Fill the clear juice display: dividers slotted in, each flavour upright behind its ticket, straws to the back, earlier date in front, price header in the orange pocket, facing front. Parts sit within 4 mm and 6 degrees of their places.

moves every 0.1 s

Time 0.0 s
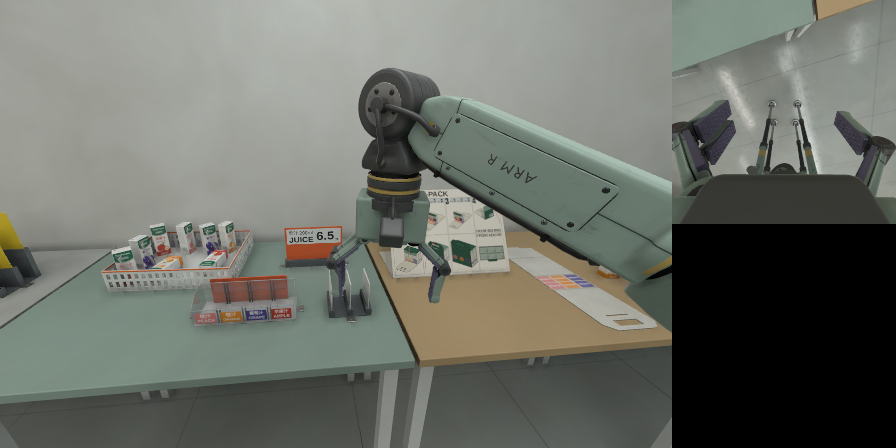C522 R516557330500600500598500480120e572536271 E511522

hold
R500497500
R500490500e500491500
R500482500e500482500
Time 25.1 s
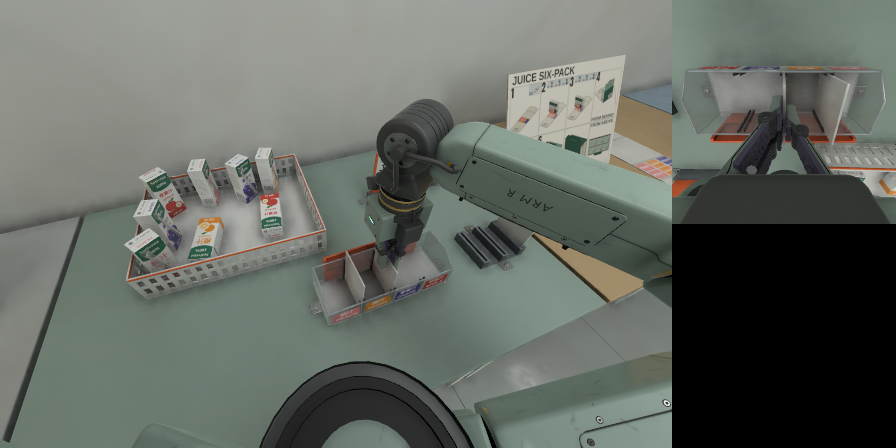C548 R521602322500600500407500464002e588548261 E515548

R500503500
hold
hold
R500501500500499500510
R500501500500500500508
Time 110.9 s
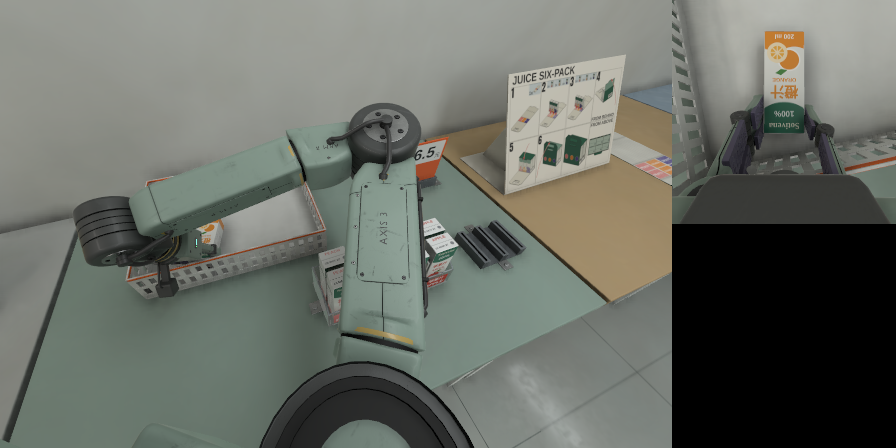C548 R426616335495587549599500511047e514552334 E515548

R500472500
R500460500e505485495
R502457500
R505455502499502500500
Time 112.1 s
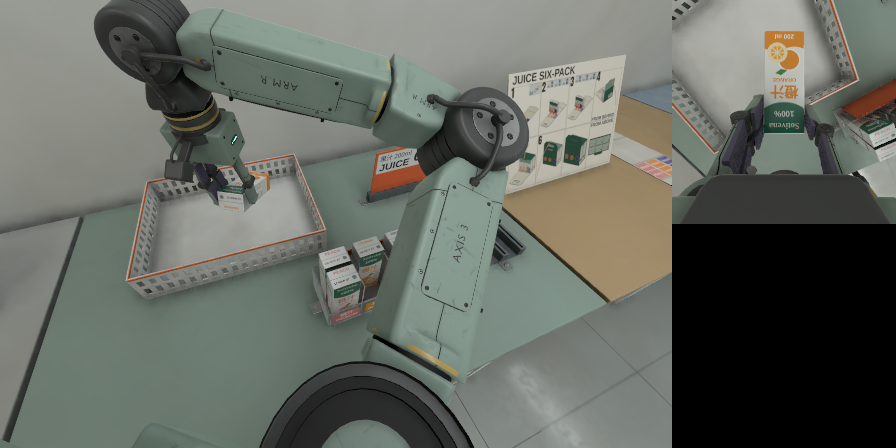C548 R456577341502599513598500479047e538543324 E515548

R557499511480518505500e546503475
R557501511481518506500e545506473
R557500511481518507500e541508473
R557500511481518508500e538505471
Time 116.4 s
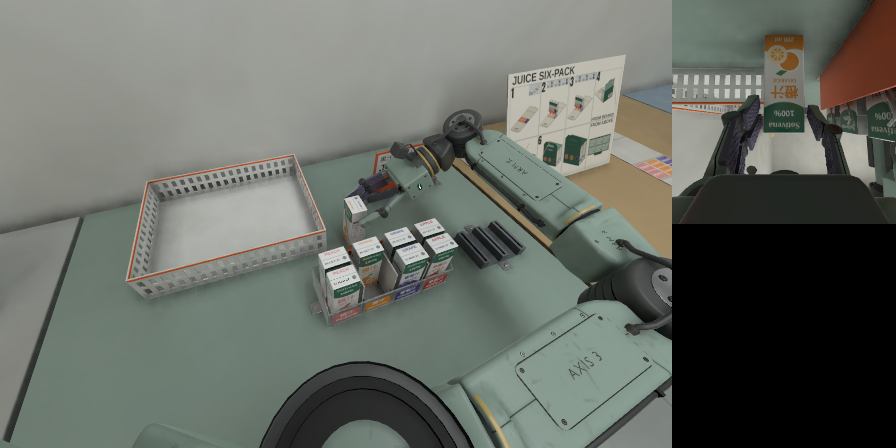C548 R511599352423558473534500406060e586569283 E515548

R496496498510500472503e491445498
R497496499510500471504e486441498
R497496499510500471500e485452500
R497495499511500470500e487471505
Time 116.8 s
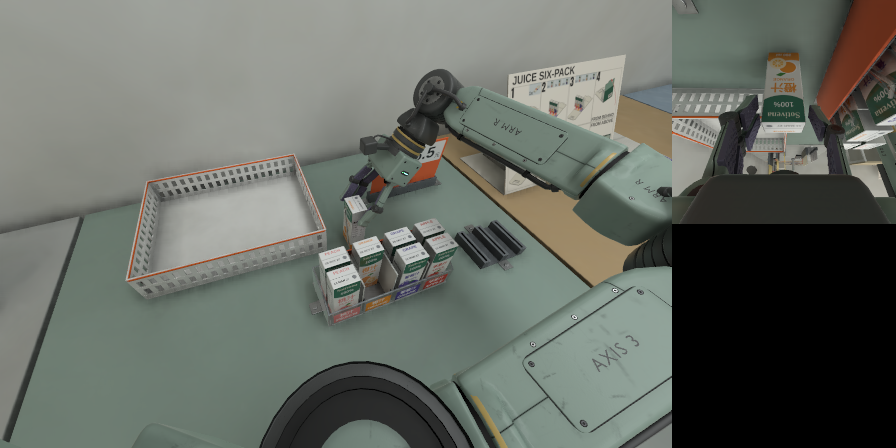C548 R510597352453587483534500406064e581547283 E515548

R497495499511500470500e489485511
R497495499510500472500e488491516
R497495500509500474500e487493519
R498496500507500481503e489495516
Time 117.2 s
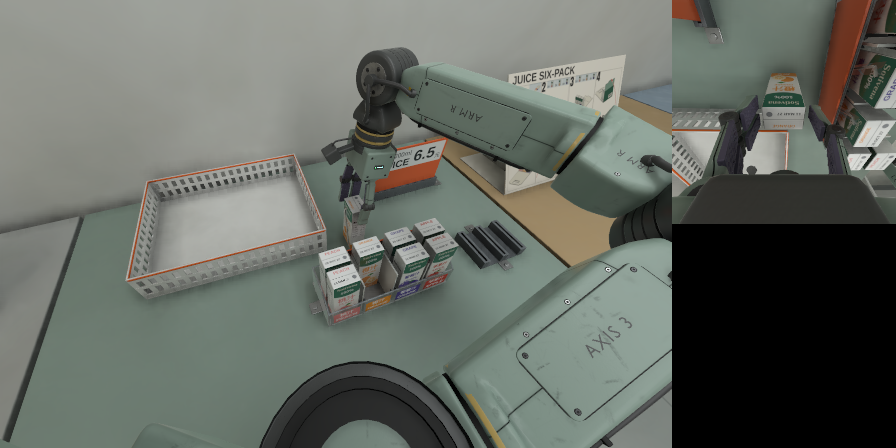C548 R508595351487599495533500406064e576542288 E515548

R499498500504500490500e494498509
hold
hold
hold
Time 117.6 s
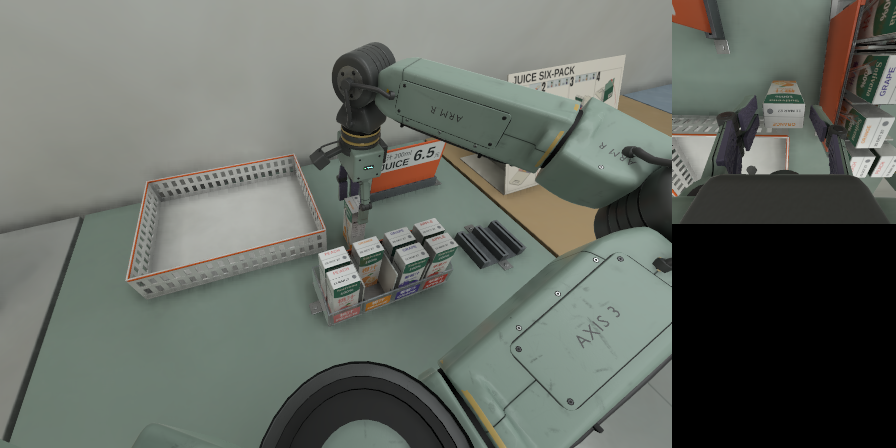C548 R508595351500600500533500406067e575541290 E515548

hold
R502500500
R504500501499500500477
hold
hold
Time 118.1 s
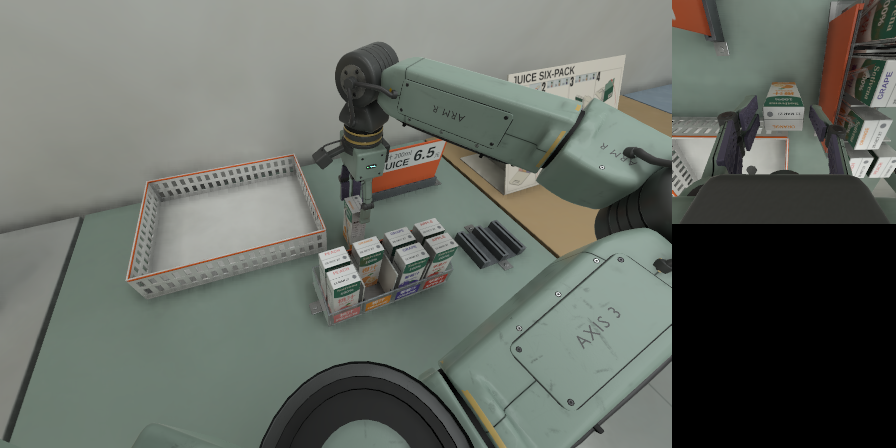C548 R509595352500600500533500406063e575542290 E515548

hold
hold
hold
hold
hold
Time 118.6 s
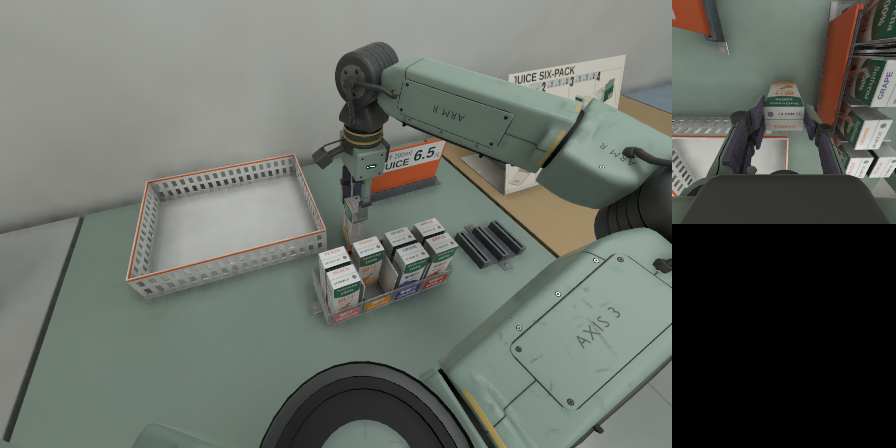C548 R509595352500600500533500406047e575542290 E515548

R501488500
R501474499
R500459498501502500500
R500451495501506500500
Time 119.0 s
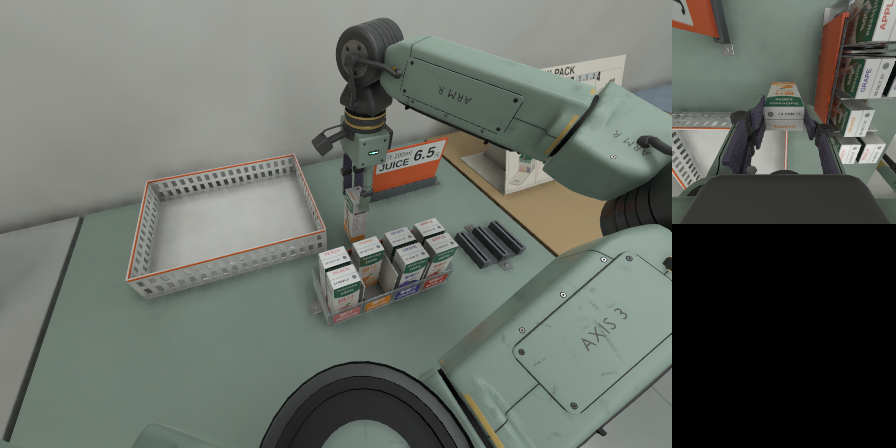C548 R509586351500600500533500405047e574538289 E515548

R502449489500513500500e496486494
R503451482500520500500e498487490
R505461477500527500500e499484482
R505470473499531500500e502488481
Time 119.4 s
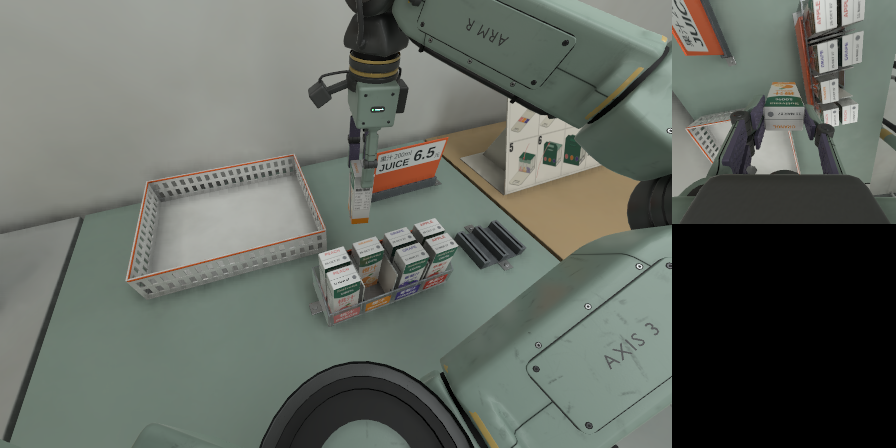C548 R510566344500600501506501400047e572531284 E515548

R505480472499532500500e504491478
R505487473499532500500e506495479
R505491472500533500500e507497478
R505494471500533500500e506494473
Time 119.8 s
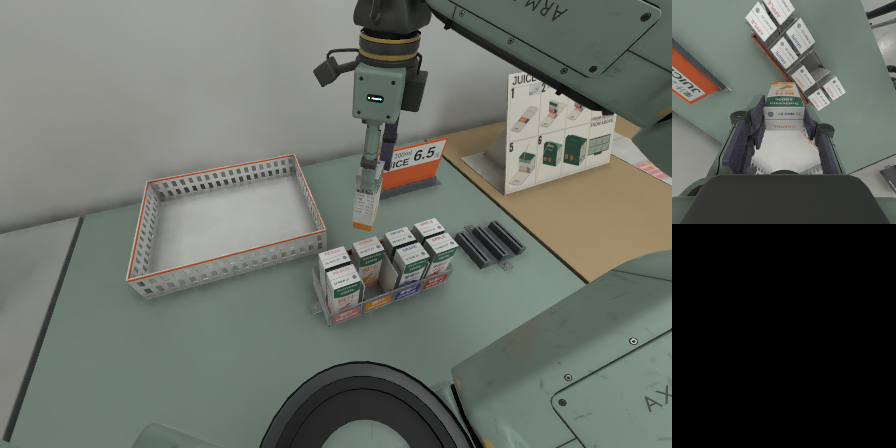C548 R512560334500600500467500406047e575529275 E515548

R505497472499533500500e506496473
R504497472499532500500e506499476
R505498473500532500500e505499474
R505500473500532500500e507502476
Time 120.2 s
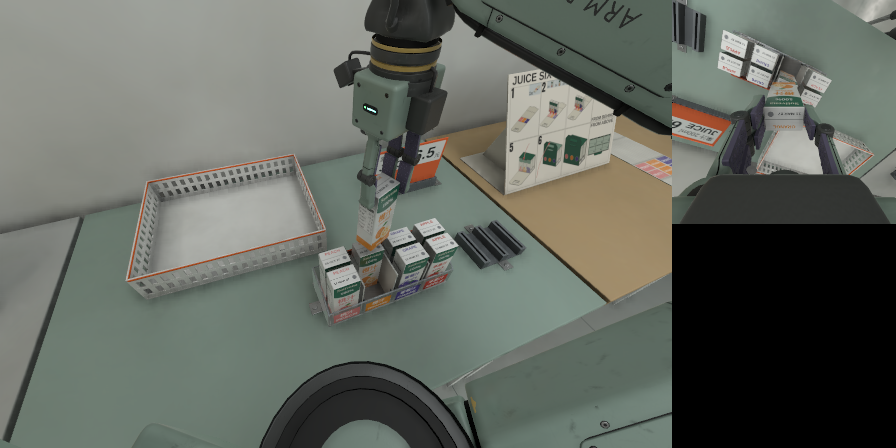C548 R514559321500600501424500435047e577528263 E515548

R504504474499529500500e508507481
R503507480499523500500e509512491
R503506489499513500500e506510497
R501502496500505500500e503505500
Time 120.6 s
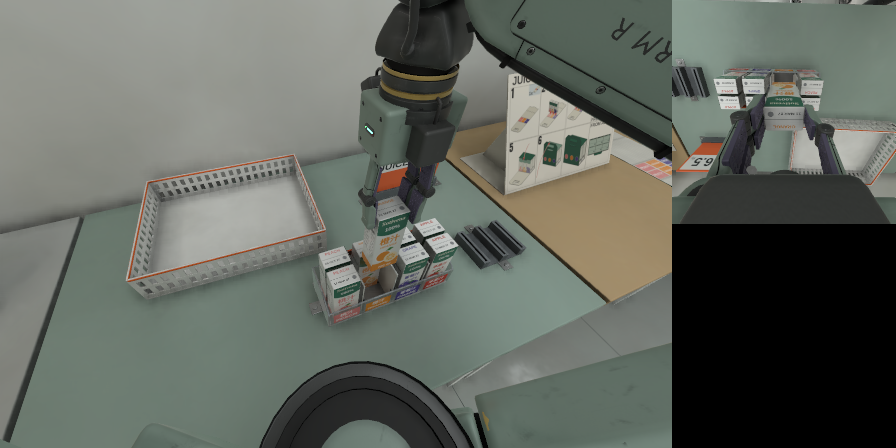C548 R516561313500600500407500463047e581531258 E515548

hold
hold
R500508500
R500519500
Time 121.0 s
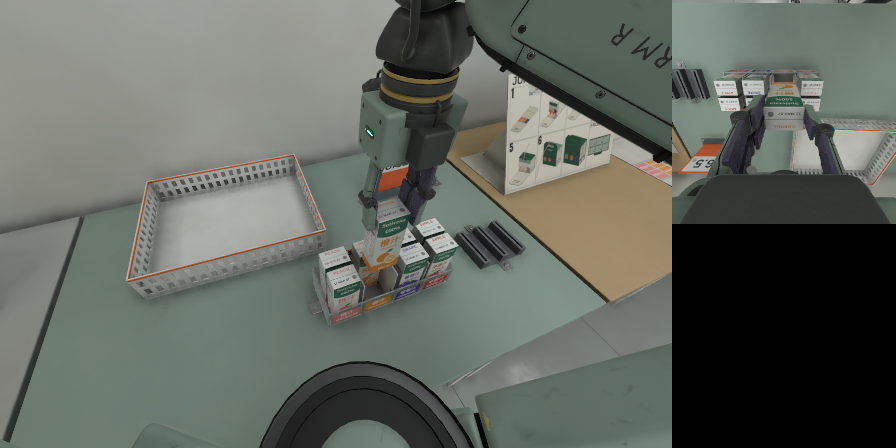C548 R516562313500600500407500464047e581532258 E515548

R500531500
R500538500
R501543500
R501544500
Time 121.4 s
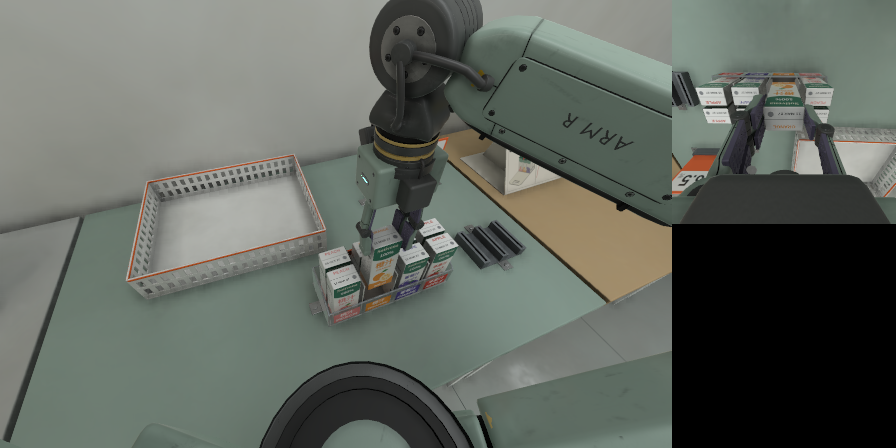C548 R516575313500600500407500464047e584538258 E515548

R500539500
R500534500
R500523500
R500515499
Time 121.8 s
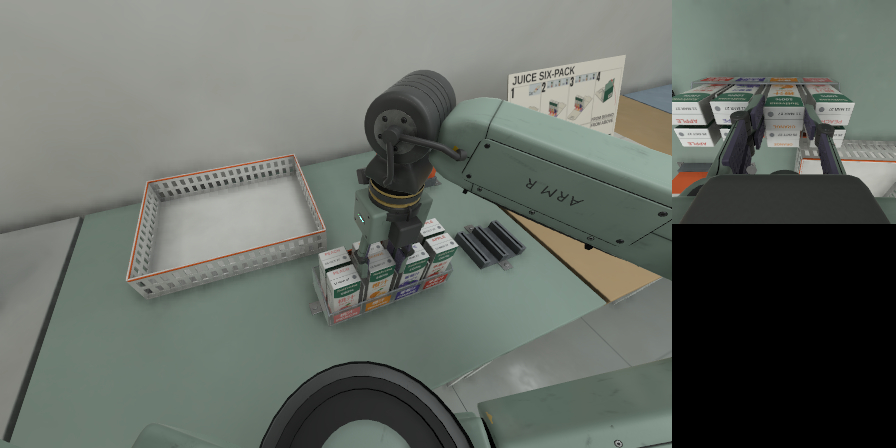C548 R516592313500600500407500464047e587544258 E515548

R500507500
hold
hold
R499500500500500500510
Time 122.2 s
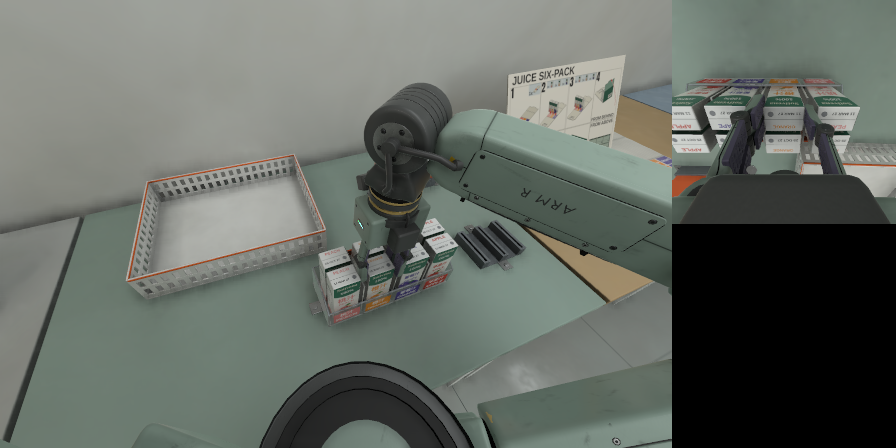C548 R516594313500600500407500464047e587545258 E515548

R500500500500500500505
hold
hold
R500498500
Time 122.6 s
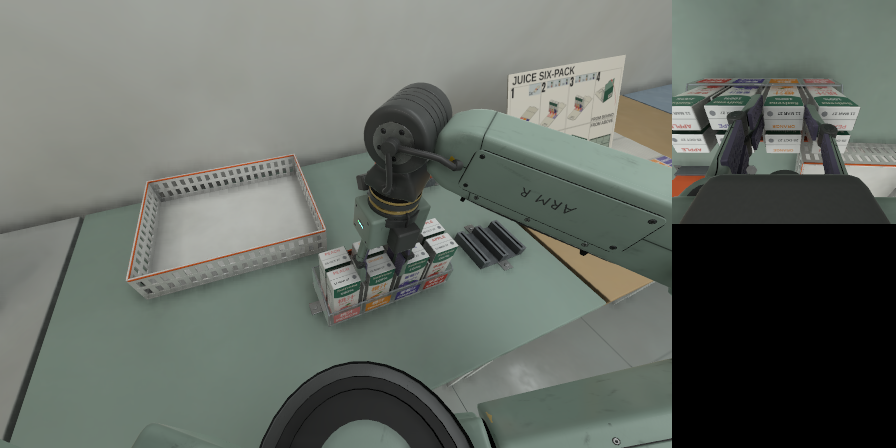C548 R516594313500600500407500464052e587545258 E515548

R500486500
R501472503500499500500
R504461513500493500500
R509459526500485500495
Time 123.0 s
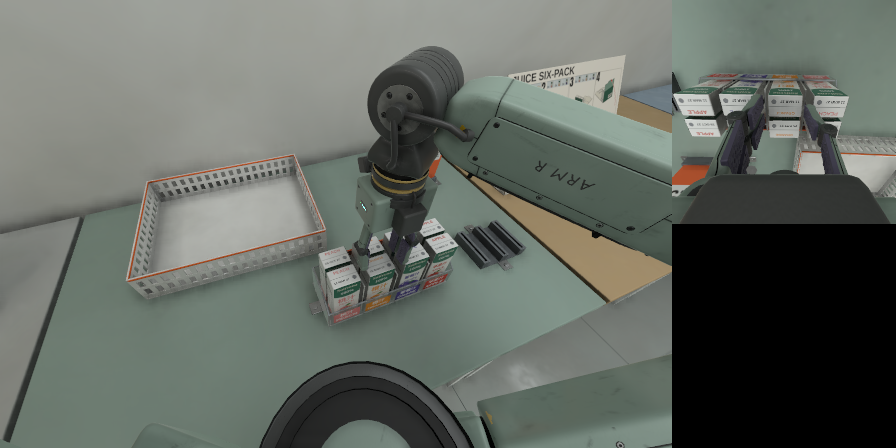C548 R517584315500600500408500461052e586542259 E515548

R514470540500478500500
R518486549500473500491
R520498554500470500500e493504532
R521501557500468499496e491502531
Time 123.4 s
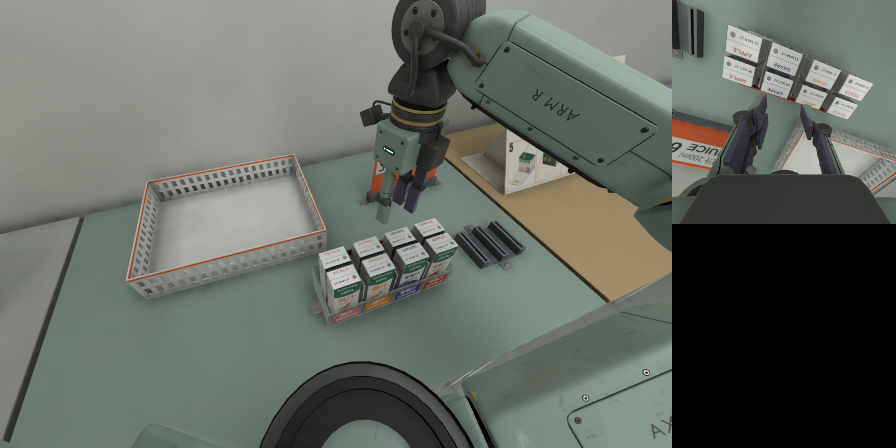C548 R522576331499600500424499435043e583544272 E515548

R520502556501468499500e489498529
R520503556501468500495e488499529
R521503556501469500500
R521502557501468499495
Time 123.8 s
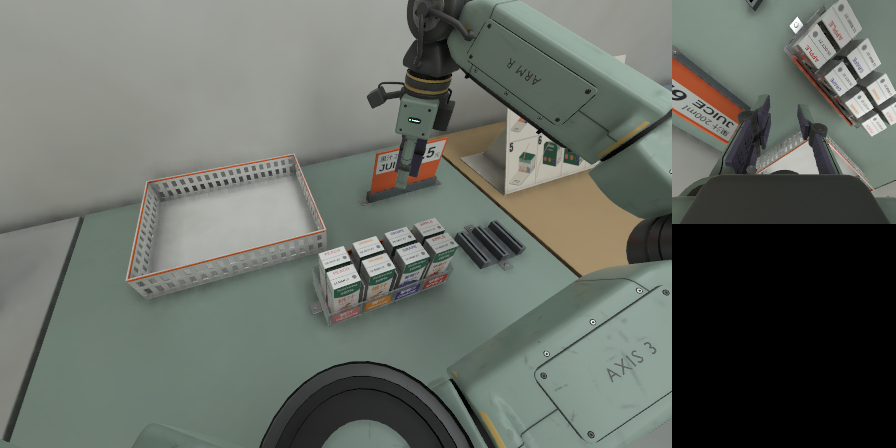C548 R532576356499600499465499406035e579544285 E515548

R520503557501468499500e482503535
R520503556501469499496e479495530
R521502556502469499500
R520502553502470499497
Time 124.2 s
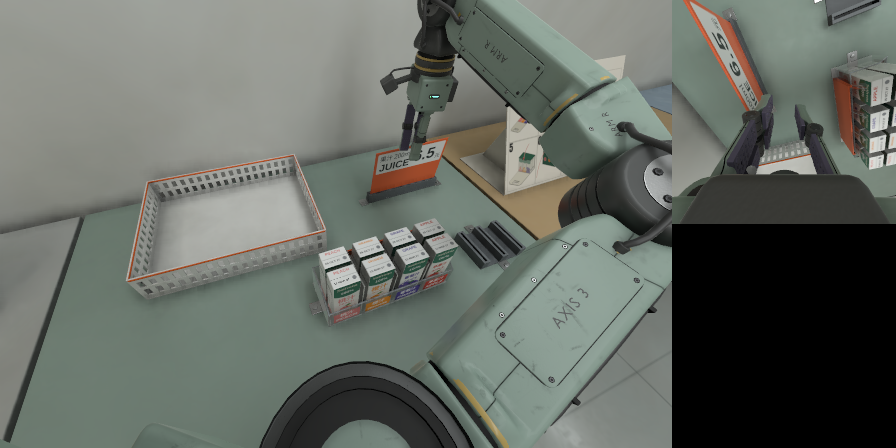C548 R540577379499600499509499400028e570544300 E515548

R516503544501475499500
R512502533501481499500
R507501519501489499500
R503501508
